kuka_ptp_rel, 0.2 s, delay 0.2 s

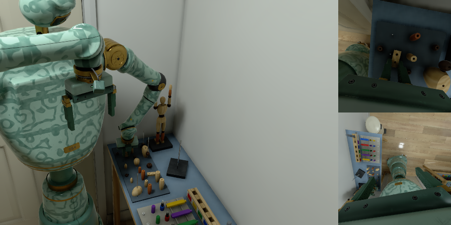R joints 123 17 -93 101 -94 109 -132, 348 -18 645, 0 1 -100, 0 -100 -1, 110. L joints 0 59 -102 89 13 -41 80, -89 397 31, -21 9 -97, 42 91 0, 17. Torso joints 515. Base. Camera 965 -336 1080, -61 60 -51, 67 74 7

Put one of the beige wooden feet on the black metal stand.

L: PTP_REL {A1 2.23, A2 7.33, A3 -0.92, A4 9.77, A5 1.14, A6 -4.65, A7 -6.40}
L: GRIP(0.0)
